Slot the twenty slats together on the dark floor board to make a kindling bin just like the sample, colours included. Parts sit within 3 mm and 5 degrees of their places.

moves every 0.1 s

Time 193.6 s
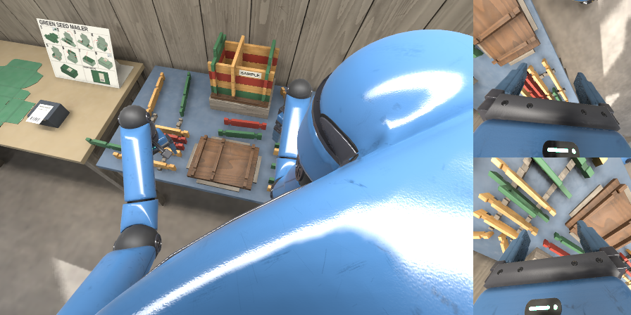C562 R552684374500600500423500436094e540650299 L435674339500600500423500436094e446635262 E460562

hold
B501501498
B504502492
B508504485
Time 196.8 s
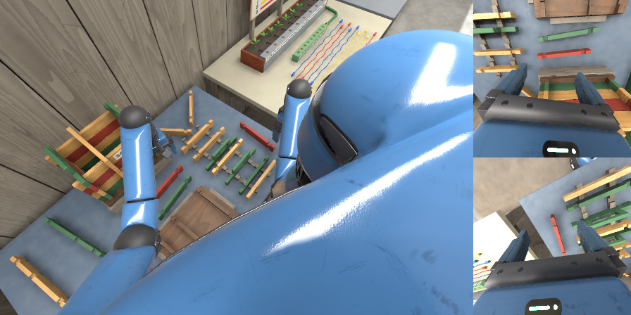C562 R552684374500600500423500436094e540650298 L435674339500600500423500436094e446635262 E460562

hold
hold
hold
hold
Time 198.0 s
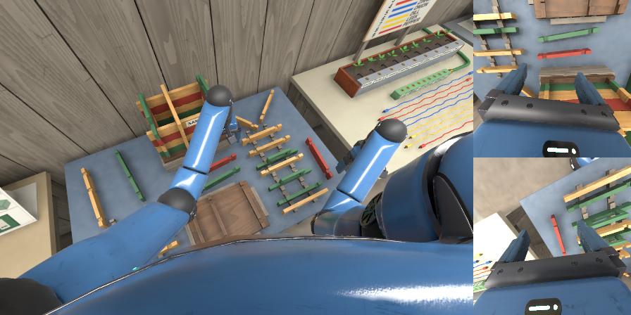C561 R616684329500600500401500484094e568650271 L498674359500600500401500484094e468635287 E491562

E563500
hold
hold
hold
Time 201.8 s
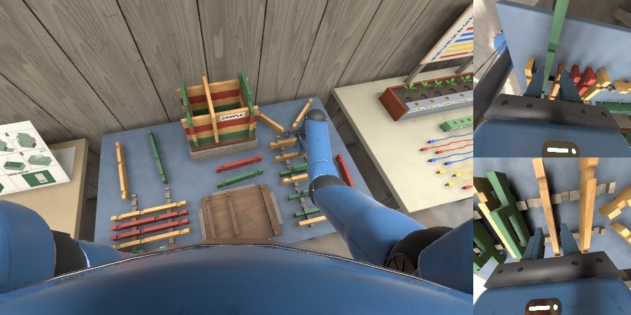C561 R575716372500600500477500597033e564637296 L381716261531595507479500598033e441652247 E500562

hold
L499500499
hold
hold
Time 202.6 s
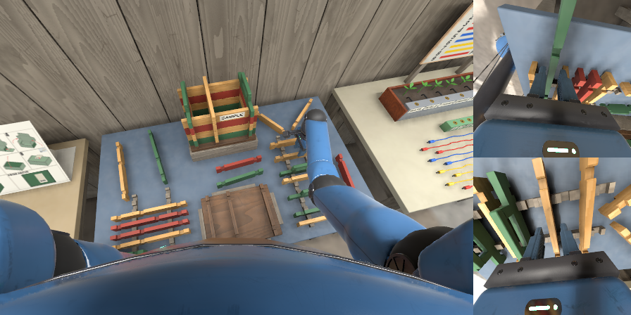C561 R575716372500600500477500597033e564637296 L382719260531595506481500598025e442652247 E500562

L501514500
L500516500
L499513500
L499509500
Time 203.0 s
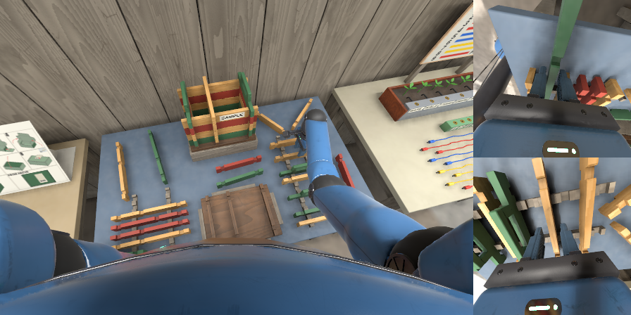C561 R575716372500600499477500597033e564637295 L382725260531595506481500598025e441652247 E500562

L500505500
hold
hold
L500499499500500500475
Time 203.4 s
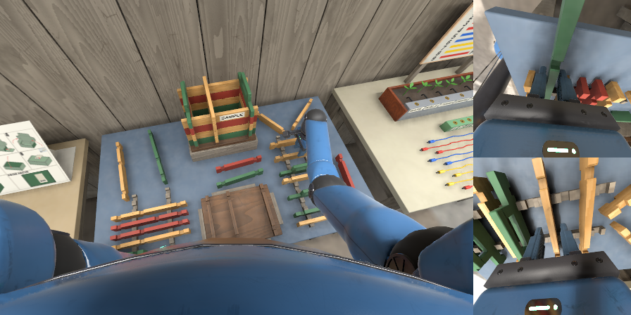C561 R575716372500600499477500597033e564637295 L382726260531595506481500598025e441652247 E500562

hold
L500500500
hold
hold
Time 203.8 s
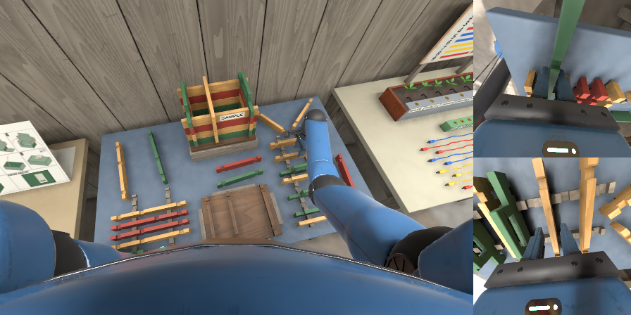C561 R575716372500600500477500597033e564637296 L382726260531595506481500598018e441652247 E500562

hold
hold
hold
L500500500500500500514
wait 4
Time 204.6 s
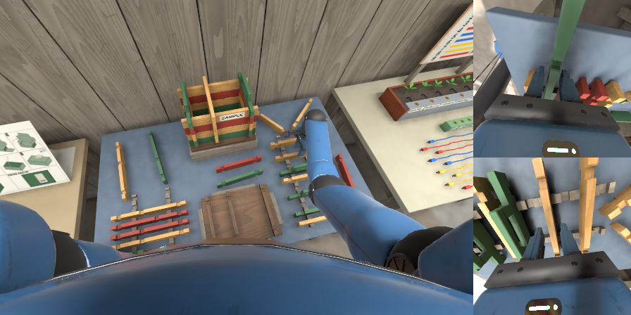C561 R575716372500600499477500597033e564637295 L382726260531595506481500598032e441652247 E500562

hold
L500495500500500500493
L500487500
L500481500
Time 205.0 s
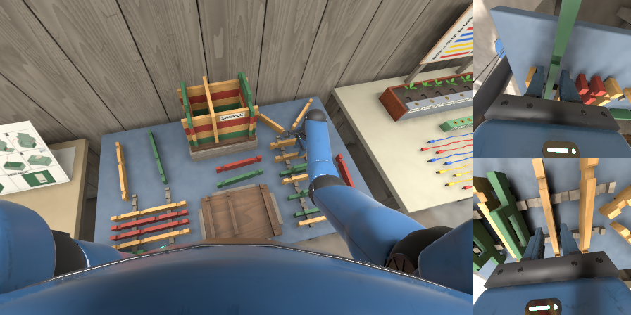C561 R575716372500600499477500597033e564637295 L382722260530595506481500598032e442652247 E500562

L500480500
L500485500
L500492500
L500497500
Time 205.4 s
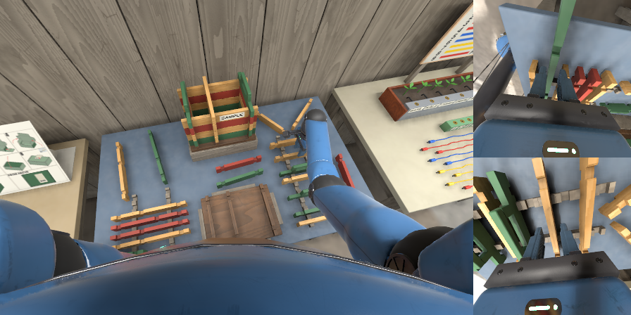C561 R575716372500600499477500597033e564637295 L382717260530595506481500598025e443652247 E500562

hold
hold
L501505501500499500503
L502511501501498500500
L502516500
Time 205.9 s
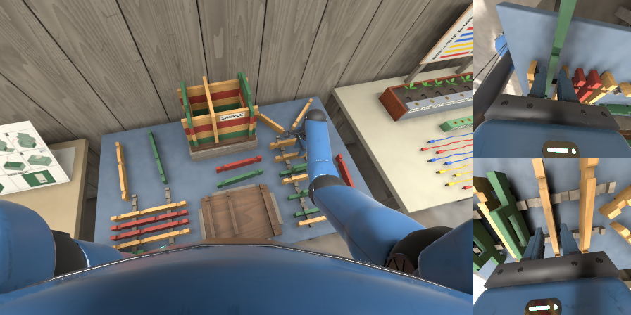C561 R575716372500600499477500597033e564637295 L382719260531595507480500598028e443652247 E500562

L501517500500500501495
L500514500
L500510500
L499505500
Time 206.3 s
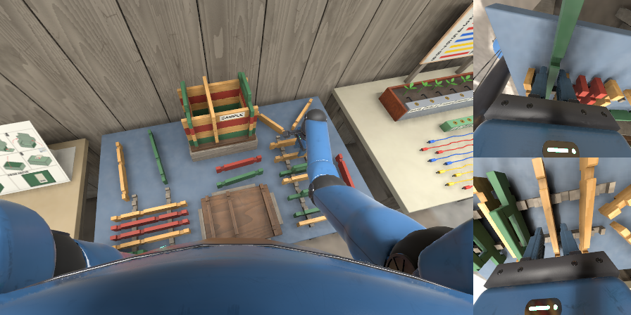C561 R575716372500600499477500597033e564637295 L382726260530595507480500598023e442652247 E500562

hold
hold
L500500500500500500477
hold
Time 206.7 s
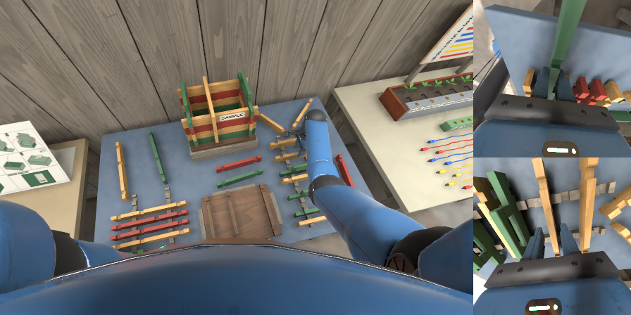C561 R575716372500600499477500597033e564637295 L382726260530595507480500598018e442652247 E500562

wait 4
L500500500500500500514
hold
hold
hold
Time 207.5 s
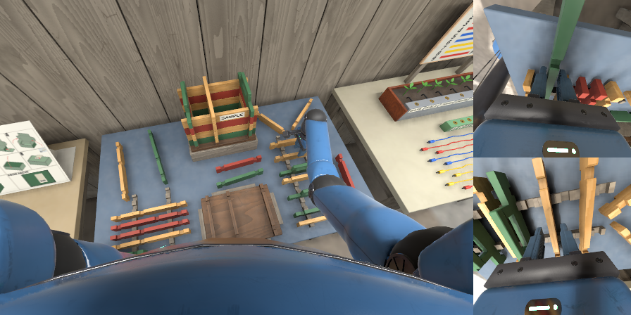C561 R575716372500600499477500597033e564637295 L382726260530595506480500598031e442652247 E500562

hold
hold
L501494500
L501483499
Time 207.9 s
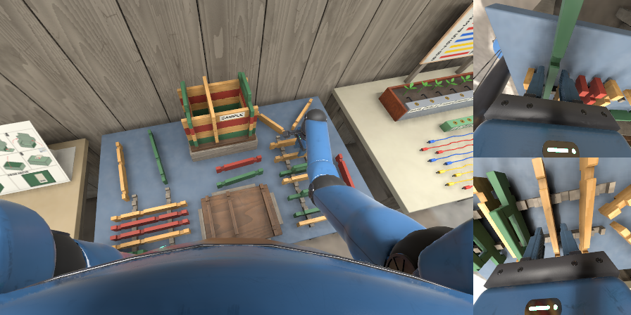C561 R575716372500600499477500597033e564637295 L382724260530595506480500598031e442652247 E500562

L500476500500500500492
L499474500
L499482500
L500496500500500499500
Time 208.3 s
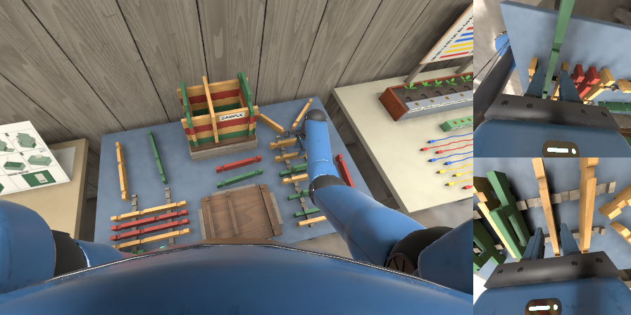C561 R575716372500600499477500597033e564637296 L382715260530595506480500598027e443652247 E500562

L500504500
L499504500
hold
L500501500
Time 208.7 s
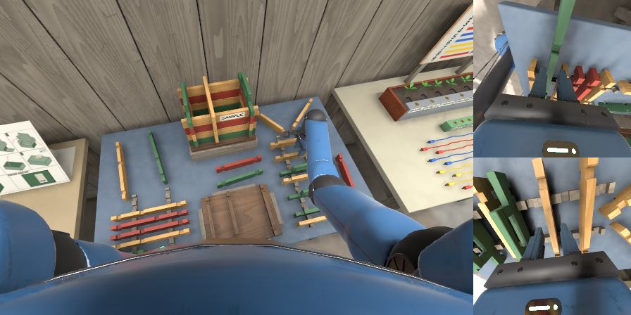C561 R575716372500600499477500597033e564637295 L382717260530595506480500598023e443652247 E500562

hold
hold
hold
L500505499500501500504
L499511498
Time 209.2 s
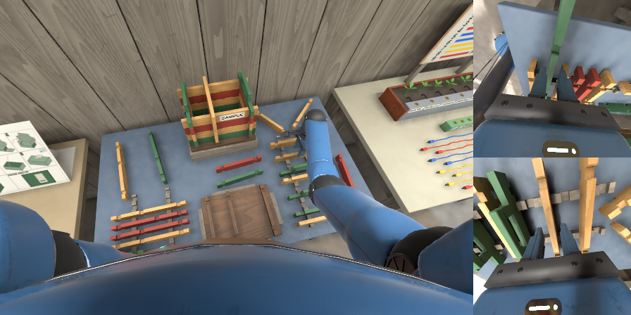C561 R575716372500600499477500597033e564637295 L382718260530595506481500598023e443652247 E500562

L499515498
L500517499
L500515500
L500510500
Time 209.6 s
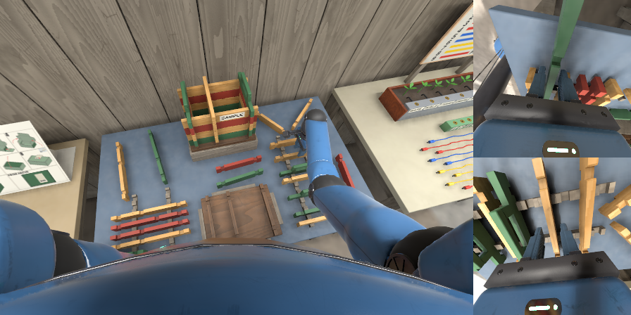C561 R575716372500600499477500597033e564637295 L382725260531595506481500598027e441652247 E500562

L500504500
hold
L500500500
L500500500500500500473
hold
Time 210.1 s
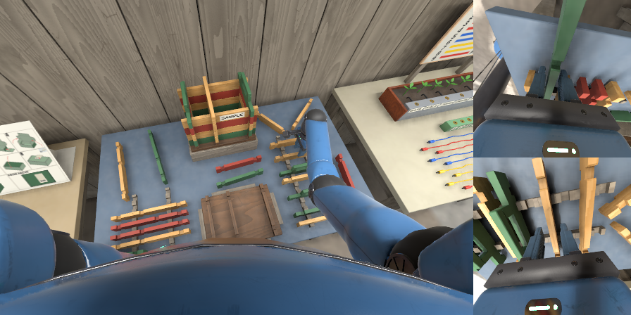C561 R575716372500600499477500597033e564637295 L382726260531595506481500598027e441652247 E500562

hold
hold
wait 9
L500500500500500500515
L500500500500500500506
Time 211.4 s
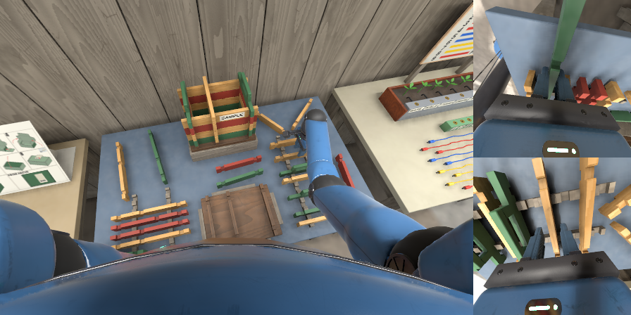C561 R575716372500600499477500597033e564637295 L382726260531595506481500598017e441652247 E500562

hold
hold
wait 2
L500499499
L500497499500500498500
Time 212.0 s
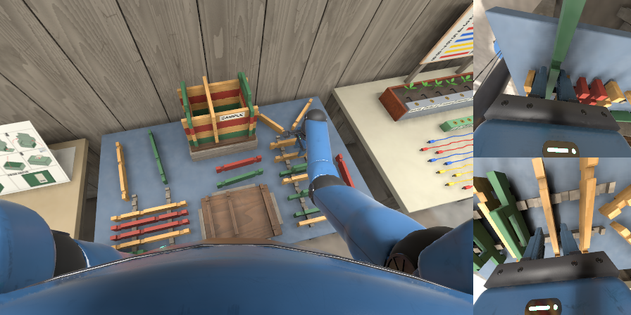C561 R575716372500600499477500597033e564637295 L382726260531595506481500598023e441652247 E500562

L500497500500500497477
hold
hold
hold
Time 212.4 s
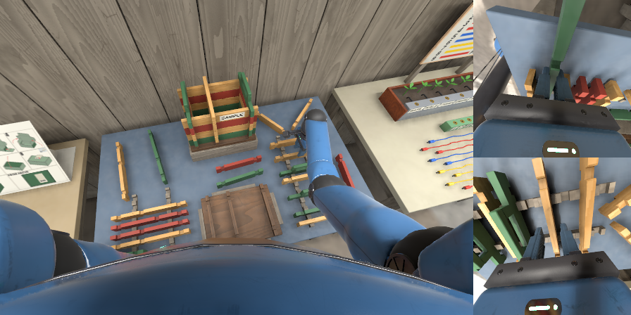C561 R575716372500600499477500597033e564637295 L382725260533594506481500598014e440652247 E500562

hold
hold
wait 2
R500491500 L500489500
R500482500 L500478501
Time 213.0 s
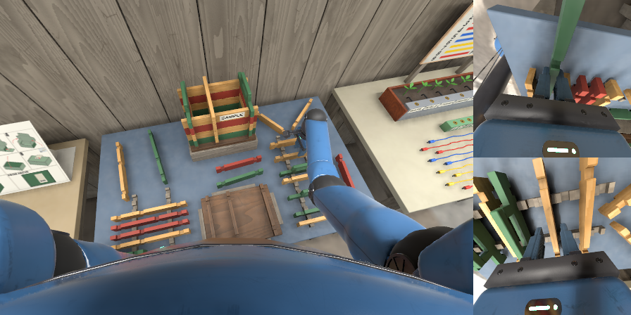C561 R575714372500600500477500597033e564638295 L382723260533594506481500598014e440652247 E500562

R500479499 L503469506500500501500
R500482499500500500500 L507465513500500502500
R500489500 L513471527499500505500
L520480542498500507500
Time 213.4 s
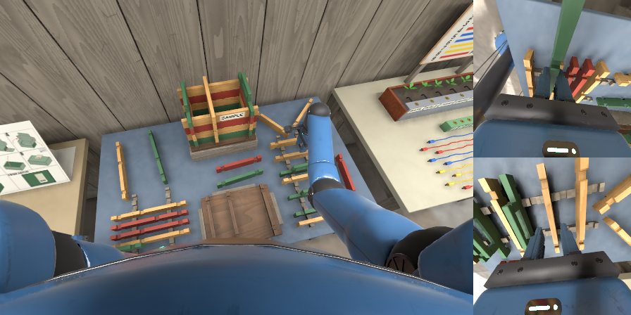C561 R575707372500600500477500597033e564639294 L385710267528596505481500598014e446652247 E500562

R501500500 L524485550498500508500
L526486553499499509500
L526487553499499509500
L525487553499500509500
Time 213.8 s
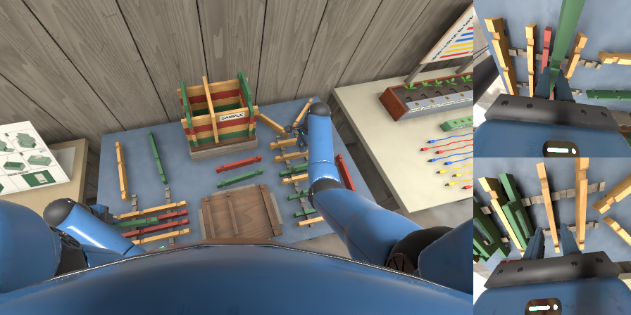C562 R575707372500600500477500597033e564639293 L395704289514599501480501598014e453652243 E500562

L524487552500500509500
L523488549500499508500
L518490539500499506500
L512493526500500504500
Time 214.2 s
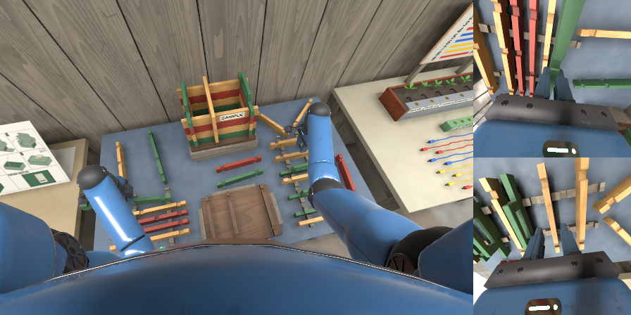C561 R575707372500600500477500597033e564639293 L405698309502600500480500598014e450652245 E500562

L506497513500500502500
L502499504
hold
hold
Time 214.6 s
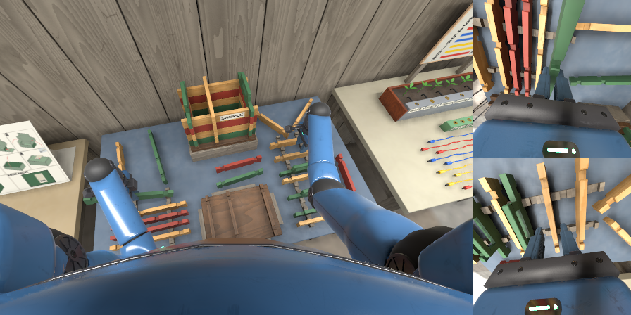C561 R575707372500600500477500597033e564639293 L407698313500600500480500598014e449652246 E500562

B499500500
B492498500
B482496500
B478495500
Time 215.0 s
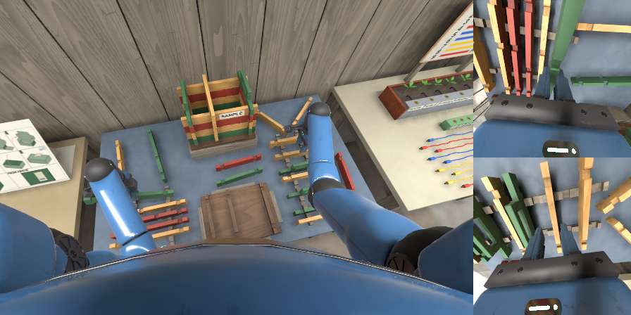C562 R575707371500600499477501597033e564639291 L407698311500600499480501598014e450652244 E500562

B485497500
hold
hold
hold
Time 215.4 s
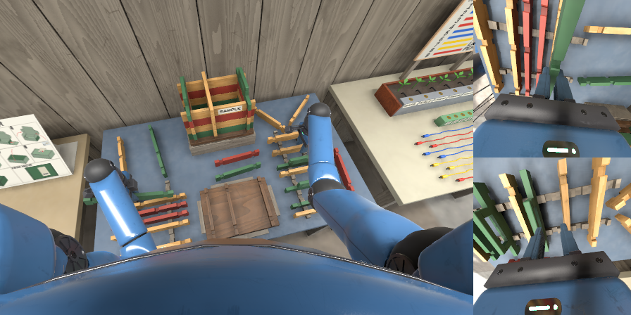C561 R575706373500600500477499597033e563639296 L407697314500600501480499598014e449653248 E500562

hold
hold
hold
hold
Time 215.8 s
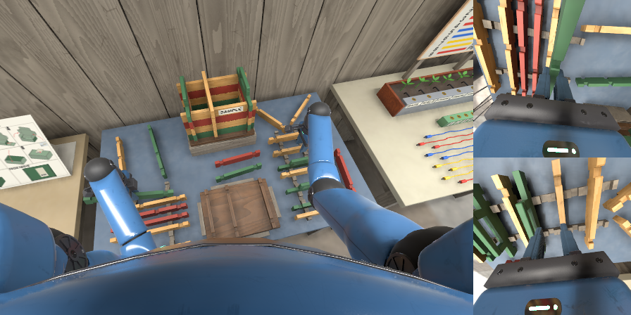C562 R575707372500600500477500597033e564639293 L407698312500600500480500598014e449652245 E500562

hold
hold
L500500503
L504493500
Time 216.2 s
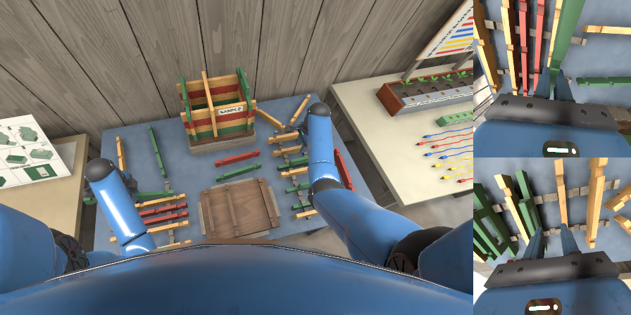C562 R575707372500600500477500597033e564639293 L407698312500600500480500598014e449652246 E500562

L511487497500500499500
L525490493501500498500
L538497490501500497500
L549504488501499495500
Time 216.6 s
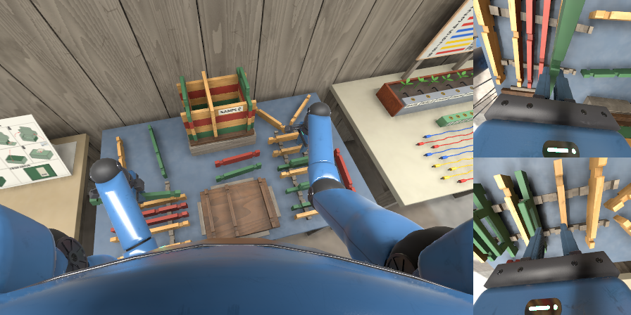C561 R575707372500600500477500597033e564639294 L417694310502600501480499598014e452652241 E500562

L555508489501499494500
L557510489501500495500
L558510488501500495500
L558509487501500494500
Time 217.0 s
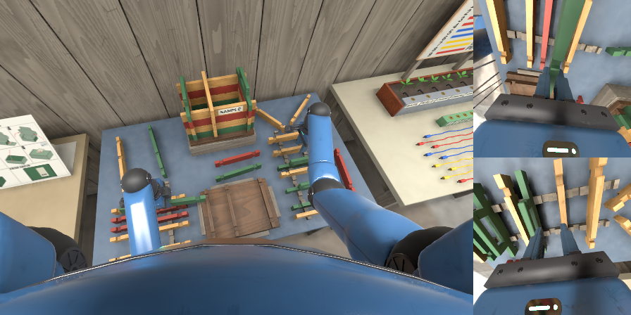C562 R575707372500600500477500597033e564639293 L442698305509600502479500598014e453650226 E500562

L558509487501500494500
L557509487501499494500
L558509488501499494500
L558509488501500494500
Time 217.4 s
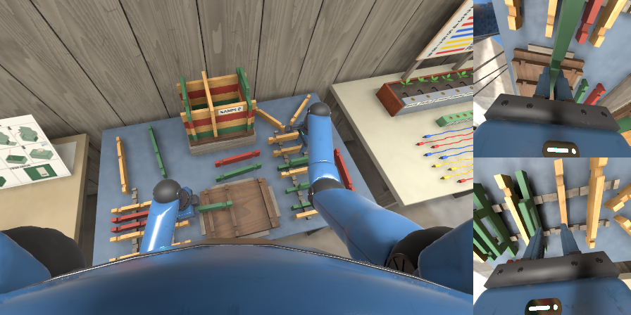C561 R575707372500600500477500597033e564639294 L468702300516599504478500598014e444648219 E500562

L558510488501500494500
L558510488501500493500
L558509488501500493500
L556509488501499494500
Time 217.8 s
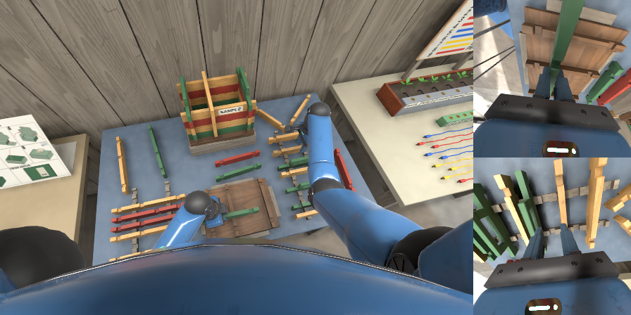C561 R575707372500600500477500597033e564639293 L493707294525597506478500597014e435649224 E500562

L552509489501499495500
L540508492500500496500
L526507495500500497500
L513507498500500498500
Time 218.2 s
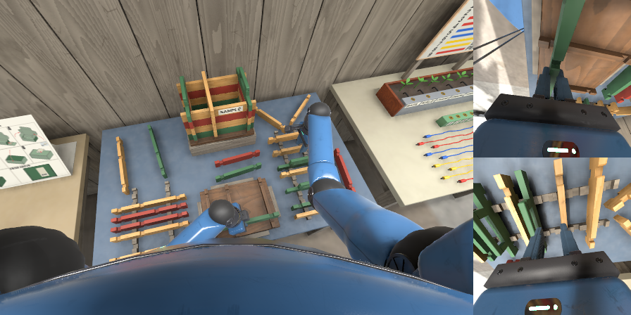C561 R575707372500600500477500597033e564639293 L511711290529595507477500597014e434650232 E500562

L504507500
L500505500
hold
L500501500
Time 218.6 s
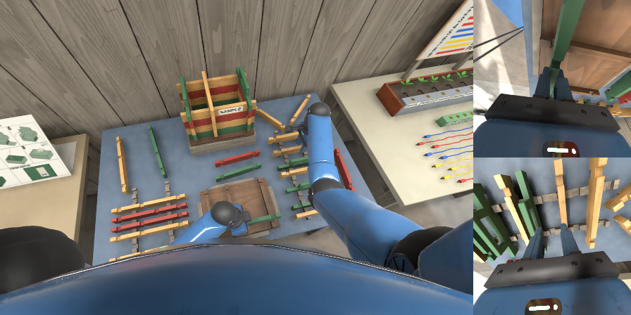C561 R575707372500600500477500597033e564639293 L512713290530595507477501597014e435650233 E500562

hold
hold
hold
L500502498
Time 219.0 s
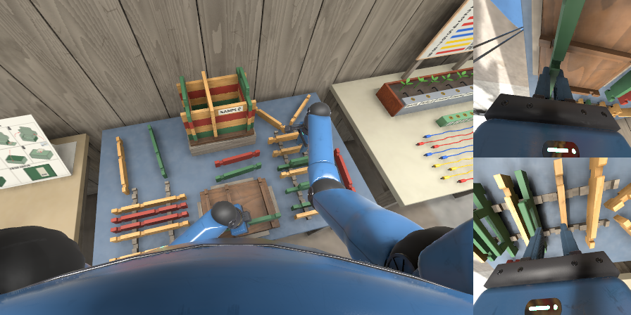C561 R575707372500600500477500597033e564639293 L512713290530595507477501597014e435650233 E500562

L500505497501500500500
L500507497
L500508499
L500510500
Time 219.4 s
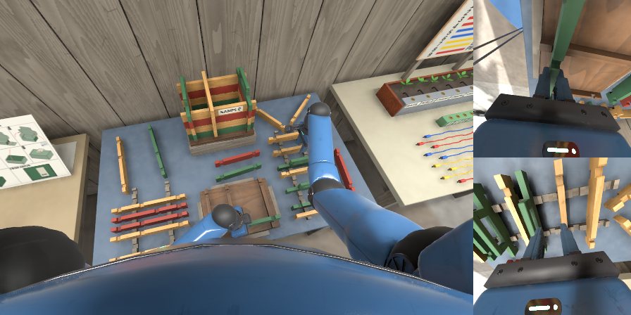C561 R575707372500600500477500597033e564639293 L512717289530595507477500597014e434650233 E500562

L499511500
L499509500500500500500
L499507499
hold
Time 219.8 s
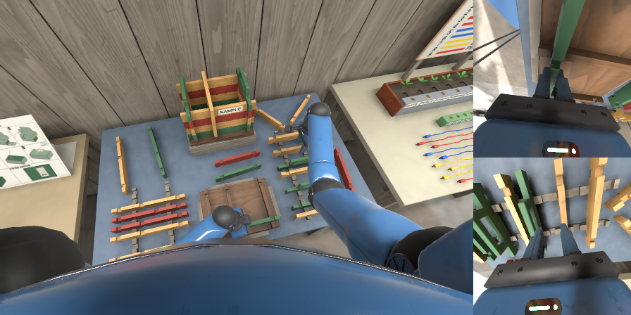C561 R575707372500600500477500597033e563639293 L512721289530595508477500597014e434650233 E500562

L498501500
hold
hold
L500499500500500500500
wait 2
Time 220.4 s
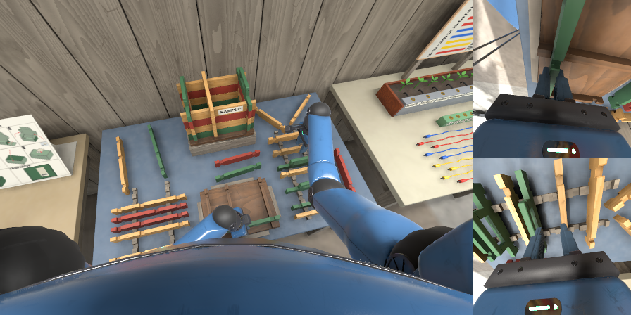C561 R575707372500600500477500597033e564639293 L512721290531595507477500597014e435650234 E500562

hold
L500500500500500500514
L499500499
hold
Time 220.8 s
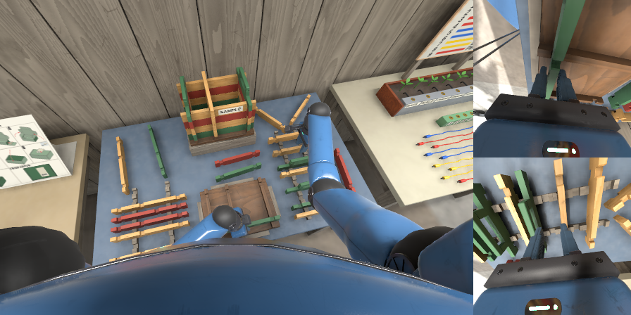C561 R575707372500600500477500597033e564639293 L512721289531595507477500597028e435650233 E500562

L499500499
hold
hold
R502500490 L499490501500500501500
R505500479 L497481502500499501500
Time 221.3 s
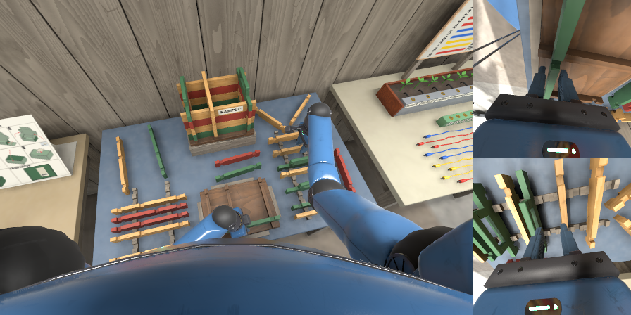C562 R575707370500600500477500597033e564640291 L512719289530595507477500597028e435650233 E500562

R509501463 L490480507499495501500
R512501450500500500494 L482483515498492501505
R513501443 L473490524498487502500
R513501442 L465498531498483503500
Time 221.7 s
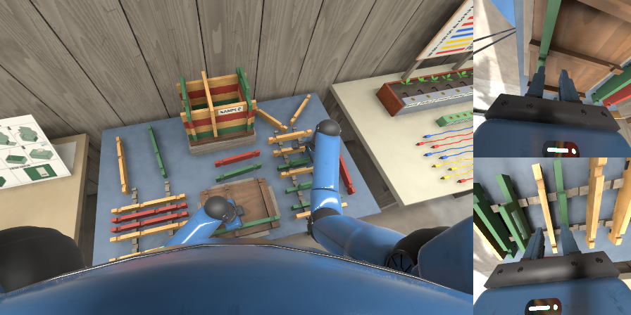C561 R580707350500600500477500597033e563648272 L504712296528596509465502594033e436650231 E500562

R514503441499500500504 L460501535498481503500
R514506442 L459502536498481503500
R512512447 L459503536498481503500
R511517454 L459502537499480503500
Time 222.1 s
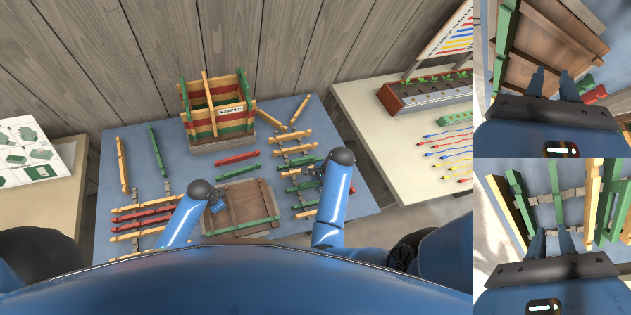C561 R586710326499600500477500597027e559652250 L486713312521597512440503580033e443651231 E500562

R508517468 L458502536499480503500
R504513481500500499500 L458502536499480503500
R502508491 L459502536500480503500
R501504496 L459502537500480503500
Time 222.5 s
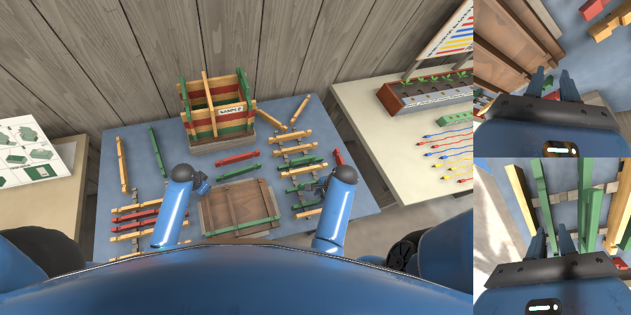C561 R588716315500600500477500597027e555652243 L468713328514598516419502558033e448652239 E500562

L458502537500480503500
L458501536501480502500
L459501536501480502500
L459502536501481502500
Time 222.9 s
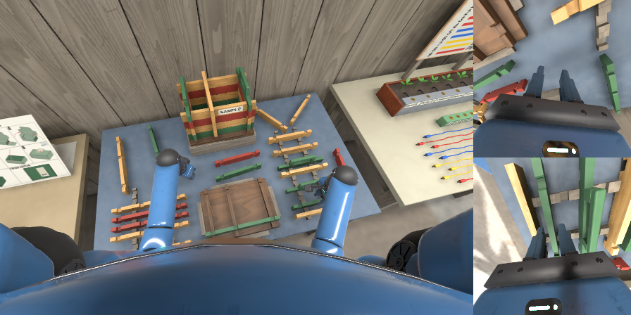C561 R588716315500600500477500597027e555652242 L449714343506598519405500531033e449652252 E500562

R500500500 L459501536502481501500
L459501536503480501500
L459501536503480501500
L459501536503481501500
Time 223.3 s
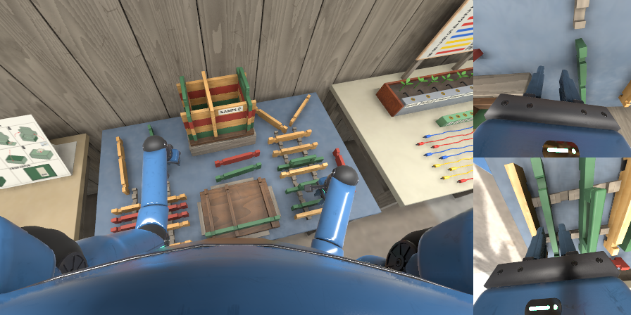C561 R588716315500600500477500597027e555652242 L431715359499597523400499502033e445650267 E500562

L459500536503481501500
L459501535504481501500
L461501534504481500500
L465501531504483500500
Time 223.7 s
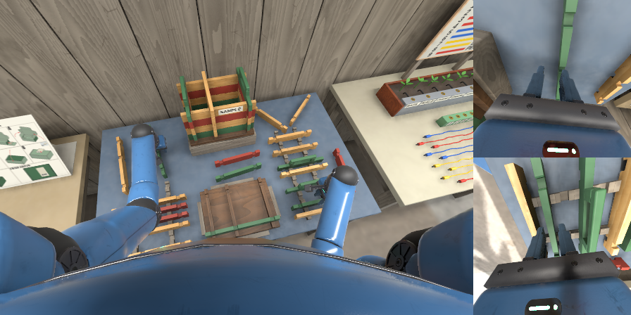C561 R588716315500600500477500597027e555652242 L413716375492596526404499473033e439644284 E500562

L475502523503488500500
L484504514502492500500
L492503507
L497501502
